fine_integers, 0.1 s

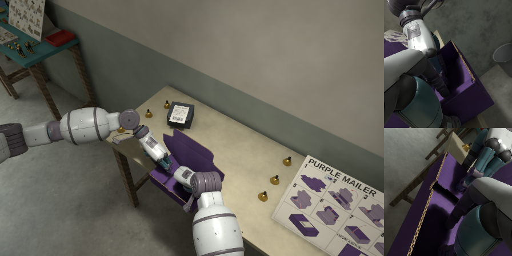R 650 -5 823, 26 0 -97, 11 99 3, 17, tips 19 31 152, 23 82 154, 8 54 91. L 637 128 848, 13 -23 -96, 1 97 -24, 22, tips 22 -30 153, 22 -91 154, 9 -55 91. Base. Camera 224 -346 1809, 52 41 -75, 64 -76 3
64950,-450,82298,1704,28785,157,1686,1881,3068,15210,2302,8192,15380,842,5395,9064,63735,12822,84815,-114,29905,-3573,2199,2204,-3046,15308,2208,-9098,15426,895,-5473,9085,0,0,0

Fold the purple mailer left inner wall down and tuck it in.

65153,-434,80622,1666,28872,460,163,2181,3767,15210,2302,7792,15380,842,5395,8665,63995,12671,84072,-311,29901,-1052,1629,2204,-3446,15208,2308,-8598,15426,894,-5470,8822,5,-16,-4
